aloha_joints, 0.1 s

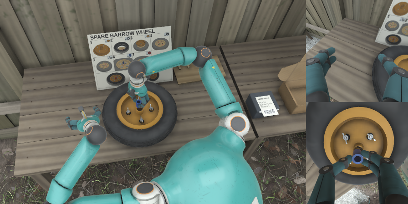R joints 138 48 -77 94 -68 96 61, 476 -21 142, 0 0 -100, -96 -28 0, 18, tips 0 -18 145, 12 17 147, -12 17 147. L joints 87 87 -23 134 -115 84 -30, 543 229 199, 81 -11 -58, -14 -99 -1, 105, tips 0 62 145, 12 -60 147, -12 -60 147. Torso joints 344. Base. Camera -115 394 1246, 42 -36 -84, -64 -77 1
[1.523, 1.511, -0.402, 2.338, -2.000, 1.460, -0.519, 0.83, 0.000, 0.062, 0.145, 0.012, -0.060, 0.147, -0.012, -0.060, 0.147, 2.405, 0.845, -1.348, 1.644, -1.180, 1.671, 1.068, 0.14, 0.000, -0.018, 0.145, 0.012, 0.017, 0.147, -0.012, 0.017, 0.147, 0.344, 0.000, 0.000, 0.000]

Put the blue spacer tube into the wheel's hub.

[1.524, 1.510, -0.403, 2.338, -2.001, 1.461, -0.519, 0.83, 0.000, 0.062, 0.145, 0.012, -0.061, 0.147, -0.012, -0.060, 0.147, 2.390, 0.855, -1.348, 1.665, -1.188, 1.653, 1.073, 0.03, 0.000, -0.009, 0.142, 0.012, 0.007, 0.144, -0.012, 0.011, 0.145, 0.344, 0.000, 0.000, 0.000]
